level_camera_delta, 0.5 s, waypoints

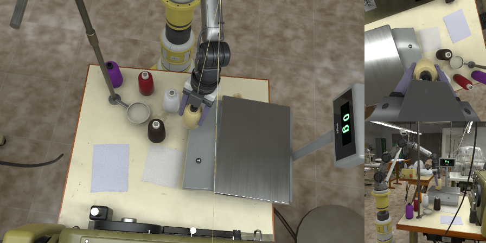R 70 807 314, -13 97 -22, -88 -1 47, 49. Camera 1013, 5 94 35, 100 -5 0

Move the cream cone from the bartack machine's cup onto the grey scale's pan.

R634499422499504500490
